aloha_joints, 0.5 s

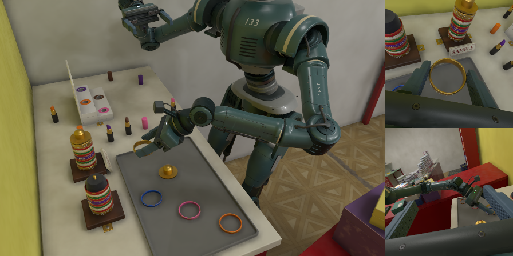R joints 43 47 -15 122 -62 56 -23, 398 -97 382, 15 99 -7, 99 -15 -8, 110. L joints 56 46 -59 103 -117 47 7, 574 115 130, 58 -55 -61, -69 -73 0, 60. Torso joints 417. Base. Camera 890 762 703, -49 -65 -59, -80 60 0
[0.978, 0.804, -1.030, 1.796, -2.041, 0.824, 0.123, 0.55, 0.753, 0.828, -0.267, 2.128, -1.085, 0.984, -0.398, 1.00, 0.417, 0.000, 0.000, 0.000]

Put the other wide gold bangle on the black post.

[1.139, 0.608, -1.003, 1.373, -2.000, 0.863, 0.025, 0.50, 0.753, 0.828, -0.267, 2.127, -1.084, 0.984, -0.398, 1.00, 0.417, 0.000, 0.000, 0.000]
